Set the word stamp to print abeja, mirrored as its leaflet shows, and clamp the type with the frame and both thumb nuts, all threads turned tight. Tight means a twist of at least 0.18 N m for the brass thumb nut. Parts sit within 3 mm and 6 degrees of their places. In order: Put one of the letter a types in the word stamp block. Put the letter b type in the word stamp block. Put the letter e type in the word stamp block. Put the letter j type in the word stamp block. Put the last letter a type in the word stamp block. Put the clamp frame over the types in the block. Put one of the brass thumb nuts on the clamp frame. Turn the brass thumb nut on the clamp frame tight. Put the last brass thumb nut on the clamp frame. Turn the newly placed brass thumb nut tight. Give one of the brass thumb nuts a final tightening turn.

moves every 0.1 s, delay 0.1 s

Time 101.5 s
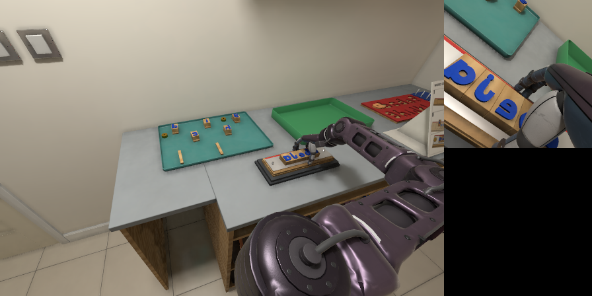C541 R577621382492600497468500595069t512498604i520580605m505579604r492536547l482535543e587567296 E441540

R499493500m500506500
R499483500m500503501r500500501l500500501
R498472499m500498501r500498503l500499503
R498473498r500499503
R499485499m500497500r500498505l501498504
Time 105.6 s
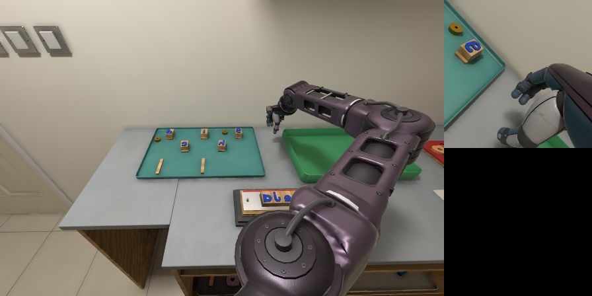C541 R547603404503600499488501599039t513515604i520567605m505567605r492534555l482533550e572551319 E441540

R445501533503510501500t500498500i500499500m500499500r500500501l500500501
R445506532504510503500
R445511530504510504500
R447518529504509504500
R450524526504508504500
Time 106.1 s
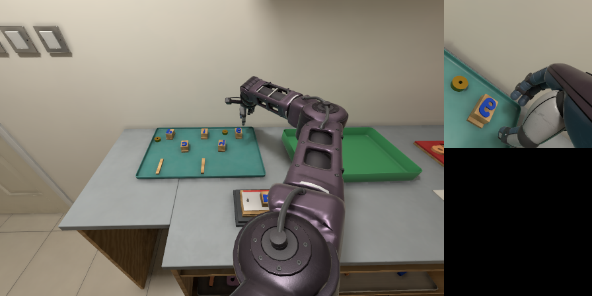C541 R519605421500600503506497600037t513515604i520564605m505565605r492534556l482533551e550558336 E441540

R463526519503505503500
R477522511502503501500
R491512504502502500500e484504502
R497504500
hold
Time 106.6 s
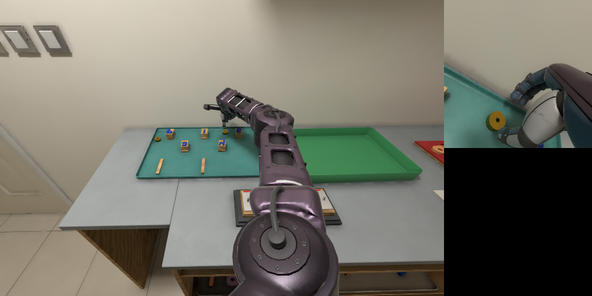C541 R502617430496600507515494599038t513514604i520564605m505565605r492534556l482533551e530565342 E441540

hold
hold
R501509502
R502520504
R501526503
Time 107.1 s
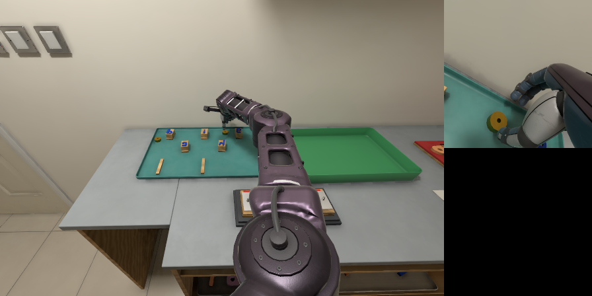C541 R502619431496600507515493599038t513514604i520564605m505565605r492534556l482533551e529566343 E441540

R500524501
R500517499
R500509498
R500503498
hold
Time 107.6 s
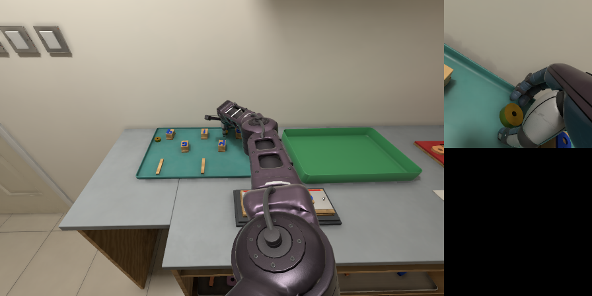C541 R503629432496600507515493599037t513515604i520564605m505565605r492534556l482533551e523571343 E441540

hold
Rt500505500i500494500m500494500
Rt500504500i500495500m500495500l500500499
Rt500507499i500497499m500497499r500500499
Rt501513498i499495499m500495499r500500497l500500498
Rt501519496i499492498m500493498l501500498
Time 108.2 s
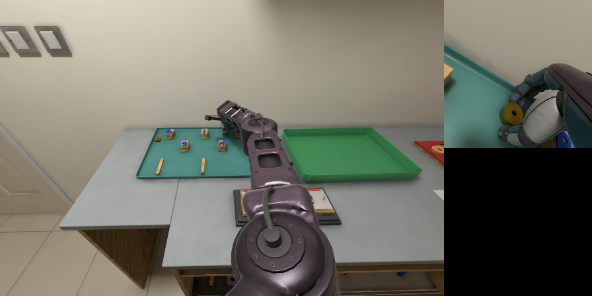C541 R503629432496600507515494599030t513517604i520560605m505560605r492534556l482533550e522571343 E441540

Rm500493498r500500497l501500498
Rt501514496i499492498m499492497l501500498
R500494499t501514496i499491498r500500498l500500498
R500487499r500500498l500500498
R500475498m500492498r500500498l500500498
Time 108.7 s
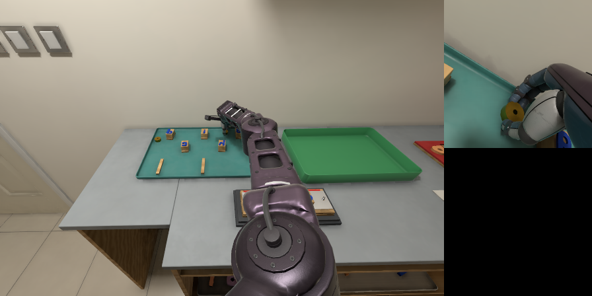C541 R503628432496600507515494599021t513524604i519557605m505558604r492534552l483533547e523571343 E441540

R499467497t501515495r500500498
R500465498m500493498r500500498l500501498
R500470498
R500482498
Rr499501499l500501499
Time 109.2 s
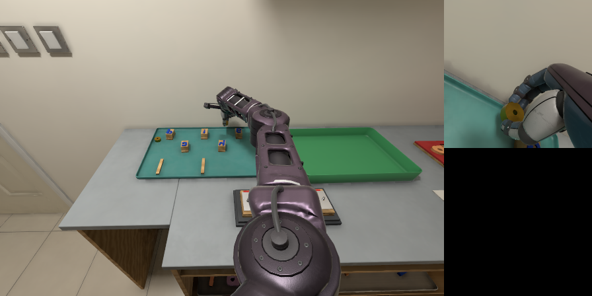C541 R503614432496600507515493599021t513524604i520557605m505557605r492534549l482534544e528565343 E441540

R500498499
hold
hold
R500499488500498501500t500515495r500501499
R501498476500496500500
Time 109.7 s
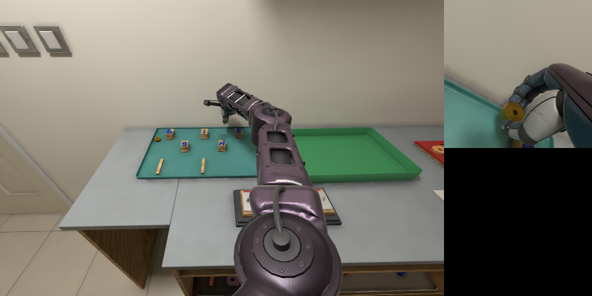C541 R503613432496600507515493599021t513524604i520557605m505557605r491535548l482535543e528564343 E441540

R503498465501494500500
R504498461501493500500
R503499465500494500500
R502499475500495500500
R501500487
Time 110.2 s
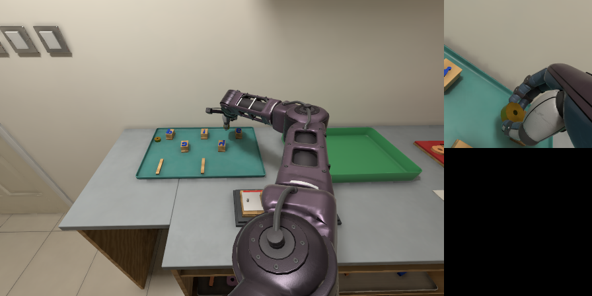C541 R504612419496600509507492599021t513524604i519557605m505557605r491535547l482535543e547560338 E441540

hold
R499499498
hold
hold
hold
hold
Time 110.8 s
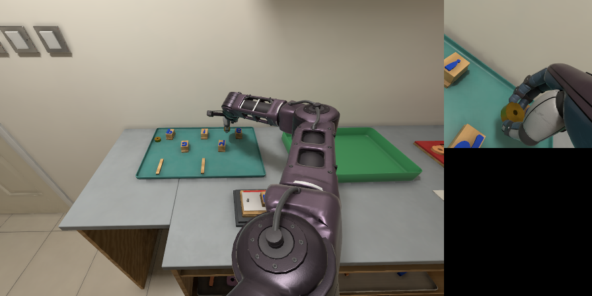C541 R504612414495600508503492600021t513524604i519557605m505557605r491535547l482535543e550559336 E441540

R500495499e499497501
R500487499e499489501
R500479499e499481500
R499473499e499477500
R499472499e499477500
R499474499e499478500
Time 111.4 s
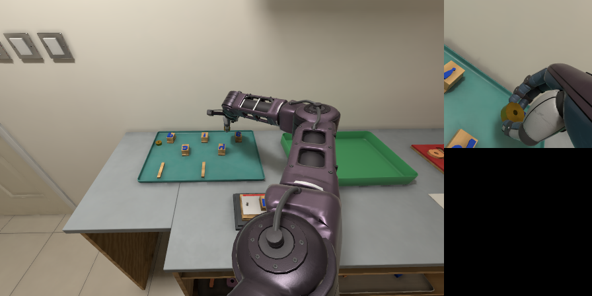C541 R504611414495600508503492600021t513524604i519557605m505557605r491535547l482535543e550559336 E441540

R500477499e499479500
R500479499e499479500
R500479499e499479500
R500481498e499479501
R499488498e498484501
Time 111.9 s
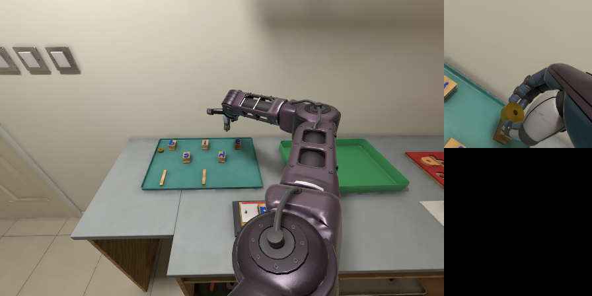C541 R504610414495600508503492600021t513524604i519557605m505557605r491535547l482535543e550558336 E441540

R499495499
hold
hold
Rt502515496r500501500
hold
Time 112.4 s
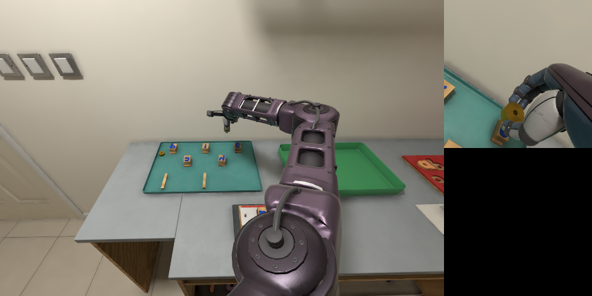C541 R504612414495600508503492600021t513524604i519557605m505557605r491535547l482535543e550559336 E441540

R500498496500499499500
R502499482501495499500
R505499465502491499500
R508499449503485498500e540486475
R509499440503479498500
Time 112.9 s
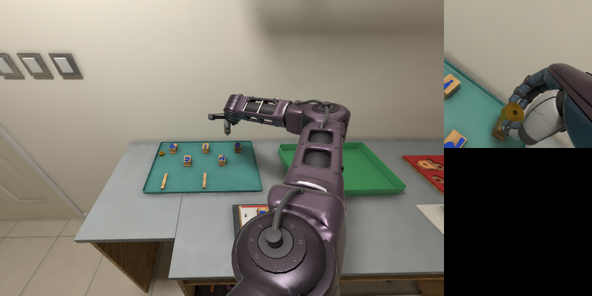C541 R505612407496599509497490599021t513523604i519557605m505557605r492536547l482535543e556556333 E441540

R511500436504474499500
R513501434505469500500
R514502434505464500500
R516503435505459501500
R516503442504457502500
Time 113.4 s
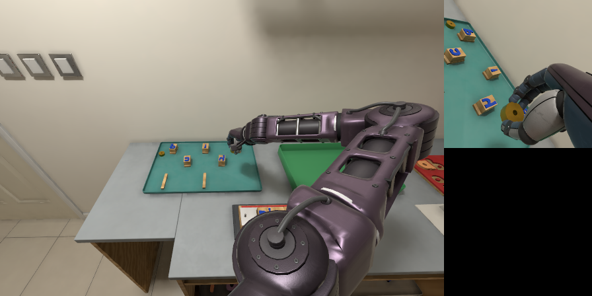C541 R511612377492598516452482586021t513523604i520557605m505557605r492536547l482535543e576547314 E441540

R516502449503457502500
R516502456503457502500
R516503459502455502500
R518505461500453501500e478484518
R520505462499451500500
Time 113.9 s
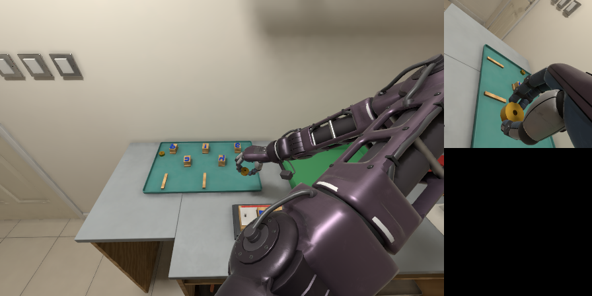C541 R519613352478597512407475529021t513523604i520557605m505557605r492536547l482535543e573525308 E441540

R520505467499451499500
R519506470499450499500
R518506474499450498500
R518506476499450497500
R518506478500450497500
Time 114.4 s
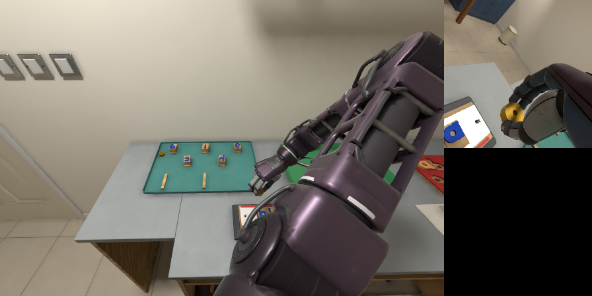C541 R529616335477597492417476449021t513523604i520557605m505557605r492536547l482535543e564525317 E441540

R518506481501451497500
R519507483502451497500
R520507485503451497500
R521508487504451498500
R521508489504451498500e486495507
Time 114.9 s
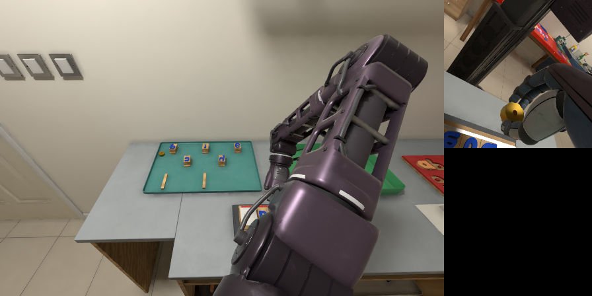C541 R539619326493598482476480405021t513523604i520557605m505557605r492536547l482535543e558526324 E441540

R522508491504451499500e483493507
R524508493504450500500
R526509496504451501500
R528511499505451501500
R531512503504452502500
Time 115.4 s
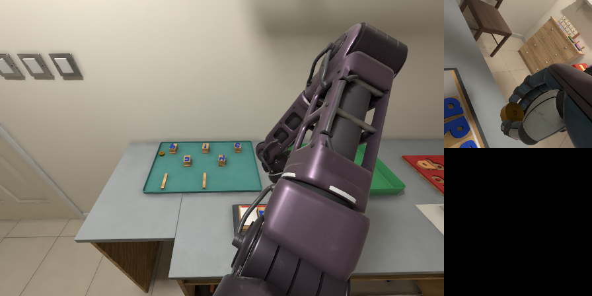C541 R551624322507599489556487418021t513523604i519557605m505557605r492536547l482535543e551522326 E441540

R532513506503454502500
R535515512502455502500
R537516516502458502500
R532514516501468502500e513511499
R524510513501479501500
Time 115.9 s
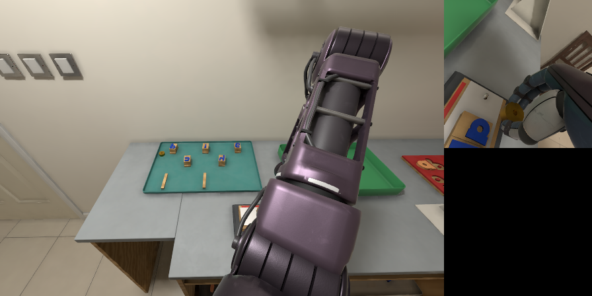C541 R568631326506600501599494484021t513523604i520557605m505557605r492536547l482535543e549524328 E441540

R513505507500489500500
hold
hold
R499500499501500499500
hold
